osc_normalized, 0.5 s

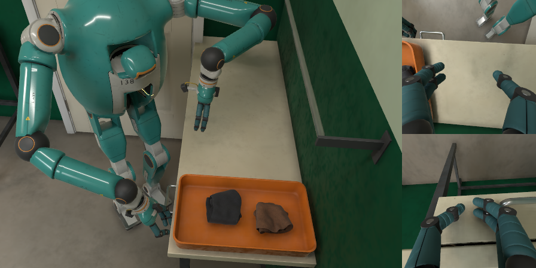R 536 -149 700, 30 39 -87, -77 64 2, 14, tips 0 -16 146, 12 15 146, -12 15 146. L 362 113 930, -3 -12 -99, -76 65 -5, 90, tips 0 54 146, 12 -53 147, -12 -52 147. Base. Camera 1035 -440 1760, -53 44 -72, 60 80 4

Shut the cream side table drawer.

[0.021, 0.021, 0.004, -0.003, -0.007, -0.008, 0.77, 0.000, 0.000, 0.000, 0.000, 0.000, 0.000, 0.000, 0.000, 0.000, 0.000, 0.000, 0.000, 0.000, 0.000, 0.000, -0.43, 0.000, 0.000, 0.000, 0.000, 0.000, 0.000, 0.000, 0.000, 0.000, 0.000, 0.000, 0.000]
